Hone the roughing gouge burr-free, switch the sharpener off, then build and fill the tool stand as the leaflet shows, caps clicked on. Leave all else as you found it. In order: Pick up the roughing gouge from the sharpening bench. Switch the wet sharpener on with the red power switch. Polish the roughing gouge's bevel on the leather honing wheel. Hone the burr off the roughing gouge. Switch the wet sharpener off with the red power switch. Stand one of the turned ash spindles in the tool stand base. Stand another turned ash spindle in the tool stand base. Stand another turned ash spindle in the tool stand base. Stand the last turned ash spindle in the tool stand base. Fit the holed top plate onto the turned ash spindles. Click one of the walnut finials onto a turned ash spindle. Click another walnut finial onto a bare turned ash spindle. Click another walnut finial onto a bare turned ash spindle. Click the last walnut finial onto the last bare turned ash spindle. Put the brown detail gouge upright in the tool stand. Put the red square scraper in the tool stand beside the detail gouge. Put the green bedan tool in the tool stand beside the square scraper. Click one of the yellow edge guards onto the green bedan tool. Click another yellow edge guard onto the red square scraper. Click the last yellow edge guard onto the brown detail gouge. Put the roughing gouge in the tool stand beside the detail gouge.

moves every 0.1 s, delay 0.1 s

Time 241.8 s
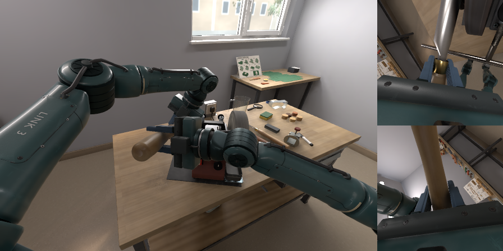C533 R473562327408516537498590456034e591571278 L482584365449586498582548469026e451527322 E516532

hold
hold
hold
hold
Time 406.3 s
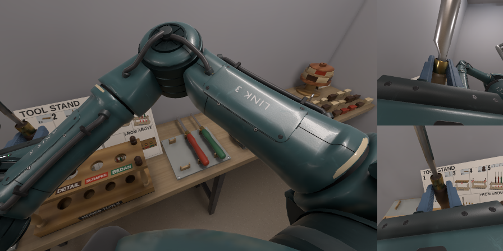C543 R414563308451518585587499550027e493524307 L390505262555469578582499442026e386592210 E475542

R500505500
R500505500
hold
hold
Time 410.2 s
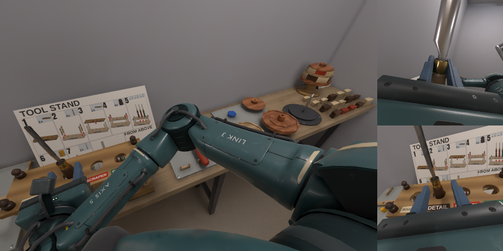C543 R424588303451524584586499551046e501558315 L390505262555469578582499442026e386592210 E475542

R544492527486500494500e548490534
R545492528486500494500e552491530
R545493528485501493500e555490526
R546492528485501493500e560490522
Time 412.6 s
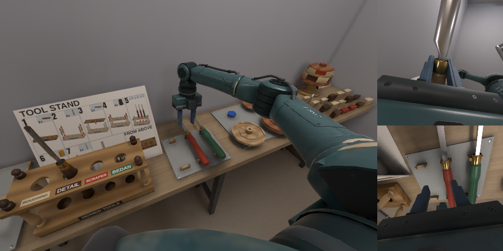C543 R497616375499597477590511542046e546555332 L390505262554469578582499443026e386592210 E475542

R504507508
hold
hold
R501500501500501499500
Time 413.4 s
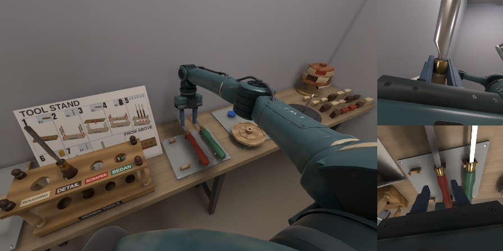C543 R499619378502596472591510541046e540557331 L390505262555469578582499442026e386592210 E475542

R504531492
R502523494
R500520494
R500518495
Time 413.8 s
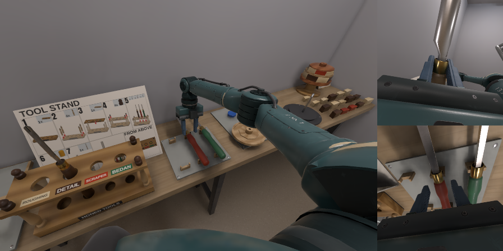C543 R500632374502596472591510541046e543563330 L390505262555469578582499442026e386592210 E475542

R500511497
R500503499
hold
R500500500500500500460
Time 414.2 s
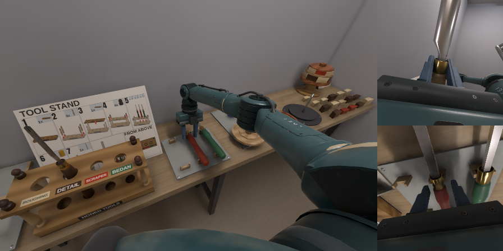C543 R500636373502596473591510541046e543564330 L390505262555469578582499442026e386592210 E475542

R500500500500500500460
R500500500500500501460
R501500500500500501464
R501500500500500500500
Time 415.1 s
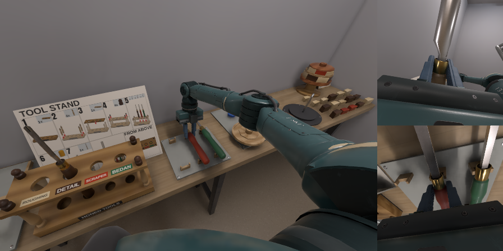C543 R500630373501596473590510541027e546561330 L390505262555469578582499442026e386592210 E475542

R500464484505500502500
R501466477507500504500
R500467471508500505500
R500466467510500505500
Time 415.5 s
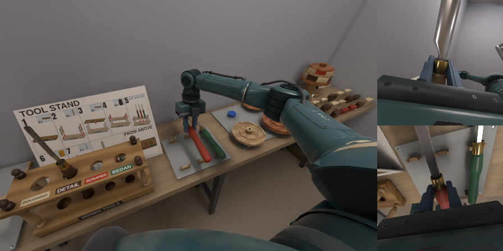C543 R500615363497599484590510542027e564556330 L390505262555469578582499442026e386592210 E475542

R500465465511500505500
R498464465511500506500e529485493
R496465465511500505500
R491467466510500505500
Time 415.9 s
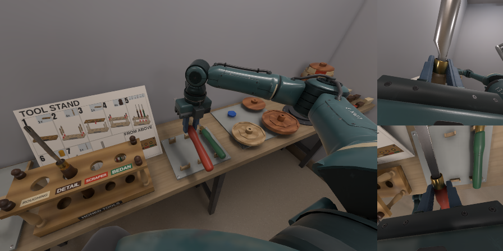C543 R499599348489599502589509544027e578550327 L390505262555469578582499442026e386592210 E475542

R485470468510500505500
R479473468509500505500
R474476468508499504500
R468479470507499503500
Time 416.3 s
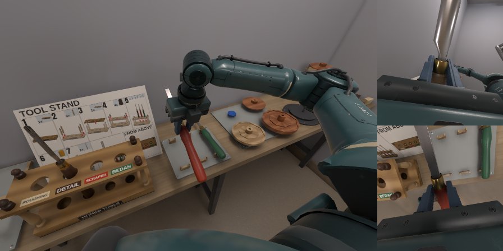C543 R491587334482597516589509546027e574547329 L390505262555469578582499442026e386592210 E475542

R462481471506500503500
R459483472506500503500
R459484472507500503500e451487508
R458484472507500503500
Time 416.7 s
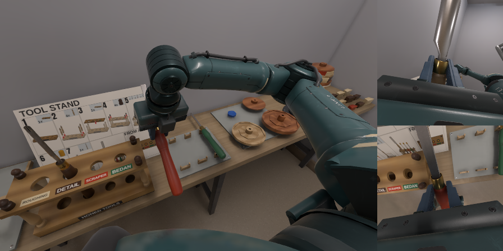C543 R473579321478594526588508546027e554542333 L390505262555469578582499443026e386592210 E475542

R457484472506499503500
R457484472506499503500
R458485472507500503500
R458484473507500504500
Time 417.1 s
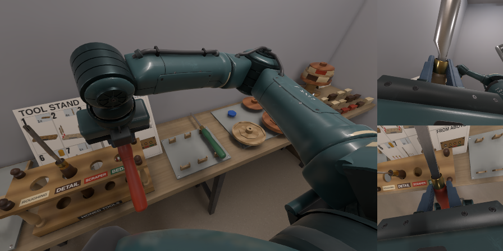C543 R454572309474590536588507547027e529536331 L390504262555469578582499443026e386592210 E475542

R458484472506500504500e454473482
R472489480504500502500e472472486
R489495492
hold
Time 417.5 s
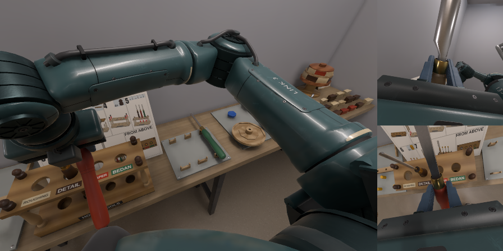C542 R441568301471586541588507547027e516528325 L390505262555469578582499442026e386593210 E475542

hold
hold
hold
R497494504507500503500
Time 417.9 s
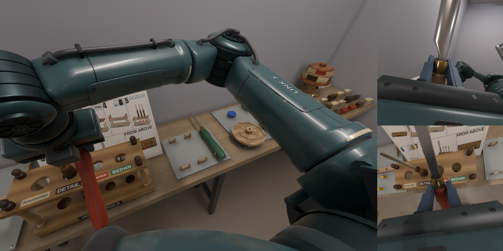C543 R441568301471586541588507548027e516528325 L390505262555469578582499442026e386592210 E475542

R493489508513500506500
R491487508515500507500
R491486509515500506500
R492486509515500506500
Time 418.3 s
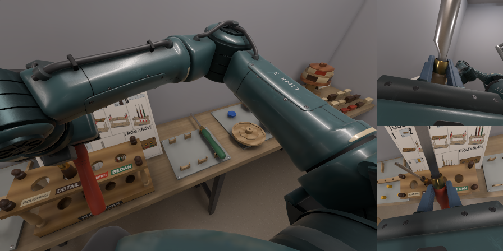C543 R438563305463573558587505549027e514524323 L390505262555469578582499442026e386592210 E475542

R492486508514500507500
R491485508514500507500
R491486508515500506500e495487493
R492487508515500506500
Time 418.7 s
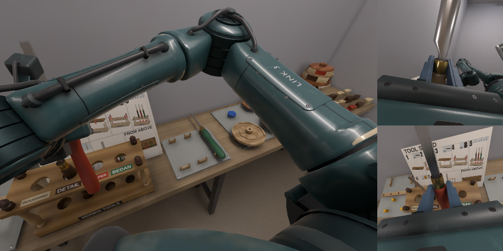C543 R434557309457554573587502550027e511519320 L390505262555469578582499442026e386592210 E475542

R492488509515500506500
R492495512515500507500
R492504515514500507500
R494511513510500505500
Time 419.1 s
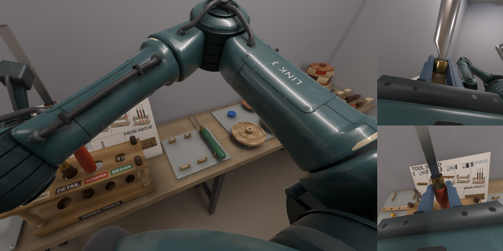C543 R430555314453531582587500550027e509518318 L390505262555469578582499442026e386592210 E475542

R496514509506500502500
R499510504503500501500
R500503501
hold
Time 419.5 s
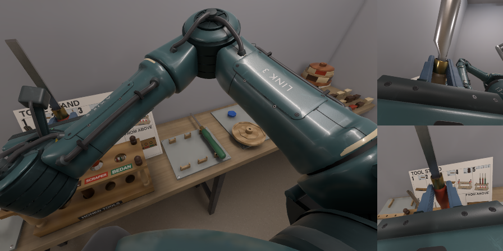C543 R429559316452526584587499550027e507520318 L390505262555469578582499442026e386592210 E475542

hold
R501501500500500500506
R501503500e499498499
R500505500
R500505499
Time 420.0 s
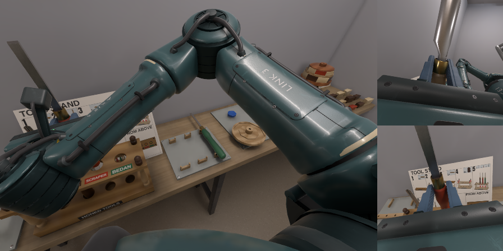C543 R429561316452526584587499550027e507520318 L390505262555469578582499442026e386592210 E475542

R500505500
R500505500
R500505500
R501505500
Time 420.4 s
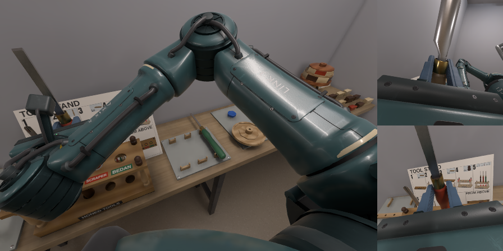C543 R429563316452526584587499550027e506522318 L390505262555469578582499442026e386592210 E475542

R501505500
R501504499
R500501499
hold
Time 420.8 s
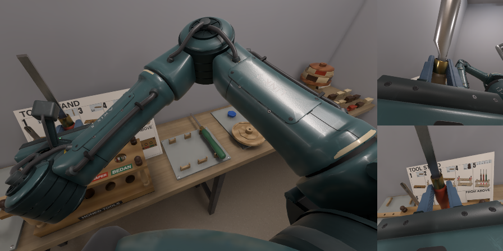C543 R429565316452526584587499550027e506523318 L390505262555469578582499442026e386592210 E475542

hold
R500519500
R500538501e491520499
R500544501e489524497
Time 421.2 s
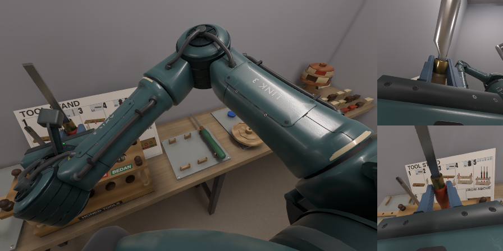C543 R429574316452526584587499550027e504528318 L390505262555469578582499443026e386592210 E475542

R501541500e491523497
R501538499e492522497
R500532500e494520497
R500525500e496516498
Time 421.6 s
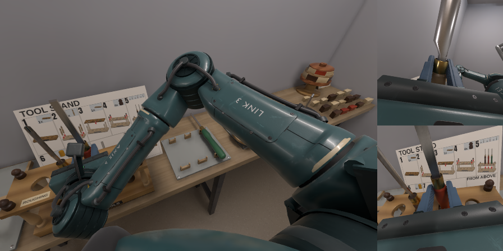C543 R429590316452526584587499550027e500537316 L390505262555469578582499442026e386592210 E475542

R501519500e497513499
R501510500e497506497
Re499503500
hold
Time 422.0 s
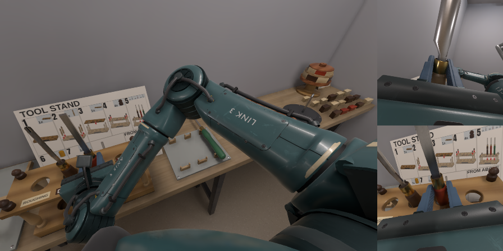C543 R429596317452526584587499550027e500541316 L390505262555469578582499442026e386592210 E475542

hold
R500499499
hold
hold
R500499499
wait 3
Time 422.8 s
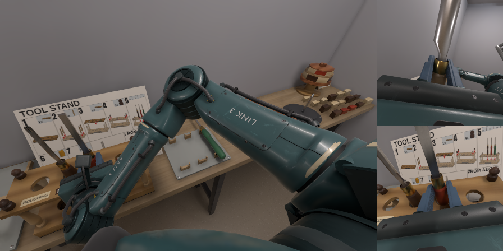C543 R429596316452526584587499550027e499541316 L390505262555469578582499442026e386592210 E475542

R500501500
R500503500
R501504500
R501505500
R500505500
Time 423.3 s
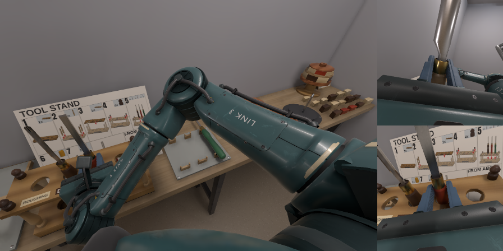C543 R429597316452526584587499550027e499543316 L390505262555469578582499442026e386592210 E475542

R500505500
R500500500
hold
hold
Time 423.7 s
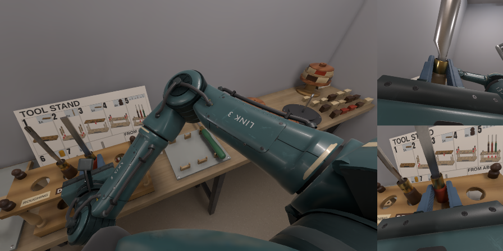C543 R428598316452526584587499550027e499543316 L390505262555469578582499442026e386592210 E475542

R501500500
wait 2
R500500500500500500510
R500500500500500500508
hold
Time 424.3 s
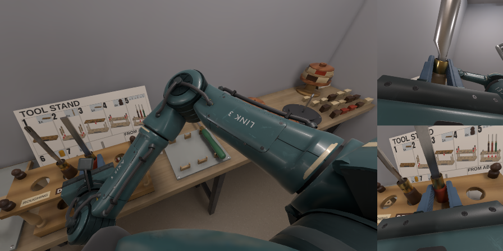C543 R429598316452526584587499550035e499543316 L390505262555469578582499442026e386592210 E475542

hold
hold
R504492494
R510481484500500500511
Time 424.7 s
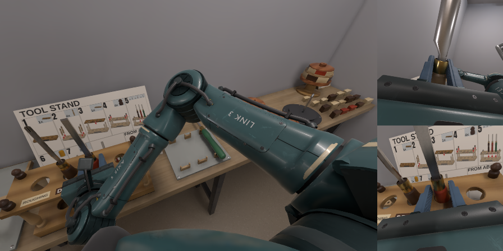C543 R429598316452526584587499550035e499543316 L390505262555469578582499442026e386592210 E475542

R515476482499500499500
R519478488497500498500
R525483501492500497500e523482516
R532488514487500495500e539480523
